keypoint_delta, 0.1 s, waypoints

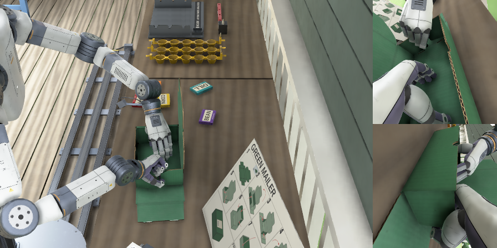R -89 1113 1198, 66 75 4, 4 -9 100, 0, tips 12 35 107, 20 49 107, 7 45 62, -11 43 56, -22 42 51. L -127 1118 1356, 1 100 -1, -31 1 95, 79, tips 15 2 124, 21 -93 126, 5 -91 125, -13 -94 122, -28 -96 107. Base. Camera 1135, -1 59 81, 100 1 0

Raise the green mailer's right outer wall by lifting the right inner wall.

R505490500499501484501499516t501483498i497522500m500499505r500498503l500499501 L500522501495497510498502501t499495501i500496499m498489502r500499500l500500500 B500500500
